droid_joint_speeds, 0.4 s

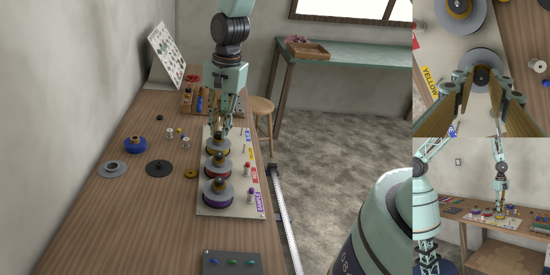R joints 56 44 123 0 13 -121, 387 -524 102, 0 0 -100, 91 -42 0, 27. Torso joints 228. Base. Camera 435 312 610, 0 -84 -55, -100 -4 6

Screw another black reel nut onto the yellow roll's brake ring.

[0.00, 0.00, 0.00, 0.01, -0.01, 1.52, 0.90, 0.000, 0.000, 0.000, 0.000]
